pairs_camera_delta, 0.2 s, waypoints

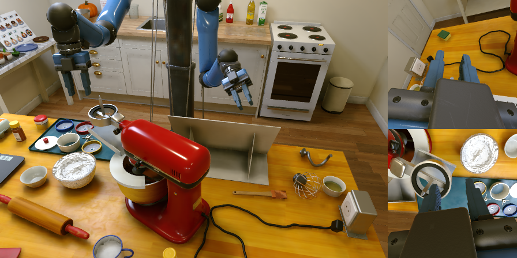R -369 -123 869, 3 89 45, -100 5 -2, 42. L 174 -88 917, 20 83 -53, -85 41 33, 27. Base. Camera 837, 1 -80 -60

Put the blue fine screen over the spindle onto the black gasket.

R: position x=-81 y=+26 z=+82 rotation rx=-5.5 ry=-0.4 rz=+1.4 | L: position x=-1 y=-1 z=+0 rotation rx=+0.0 ry=+0.0 rz=+0.0
